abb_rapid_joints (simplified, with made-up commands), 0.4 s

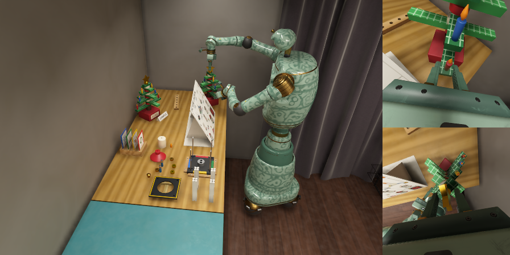R joints 109 26 -101 57 -114 112 -14, 609 -229 1100, 0 1 -100, 13 -99 -1, 39. L joints 54 3 -75 81 34 -58 -128, 525 -149 892, 56 -53 -64, -70 -72 -1, 29. Torso joints 354. Base. Camera 164 1825 1954, 23 -79 -56, -96 -28 0
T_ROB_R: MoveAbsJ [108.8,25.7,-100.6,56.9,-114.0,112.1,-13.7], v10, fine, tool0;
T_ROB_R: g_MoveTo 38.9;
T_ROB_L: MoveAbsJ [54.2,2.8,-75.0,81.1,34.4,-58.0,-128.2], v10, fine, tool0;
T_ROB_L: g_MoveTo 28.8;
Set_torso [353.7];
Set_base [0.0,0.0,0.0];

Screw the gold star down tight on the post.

T_ROB_R: MoveAbsJ [108.8,25.9,-100.6,57.1,-114.0,112.1,-13.7], v10, fine, tool0;
T_ROB_R: g_MoveTo 0.1;
T_ROB_L: MoveAbsJ [54.2,2.7,-75.0,81.0,34.3,-58.0,-128.2], v10, fine, tool0;
T_ROB_L: g_MoveTo 18.7;
Set_base [0.0,0.1,0.0];
